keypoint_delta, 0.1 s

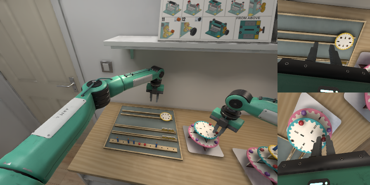R 402 472 341, 0 100 0, 59 0 -81, 12. L 108 463 602, 0 100 0, 97 0 -24, 30. Base. Camera 610, 0 55 83, 100 0 0

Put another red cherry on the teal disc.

R500502500503500496498500503 L500500500 B500500500
